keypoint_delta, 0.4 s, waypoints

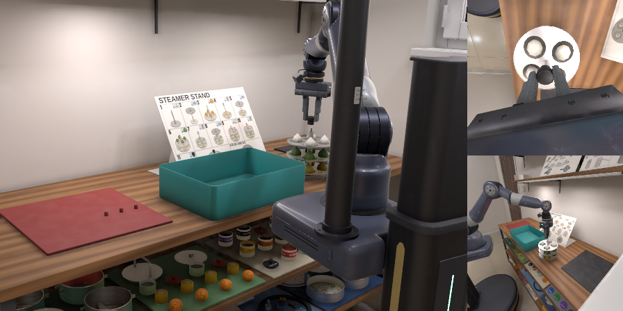R 269 336 1799, -1 100 -1, -88 0 48, 28. Base. Camera 543, 1 26 97, 100 -3 0

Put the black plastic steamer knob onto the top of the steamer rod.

R509502508476500515525500488 B500501500
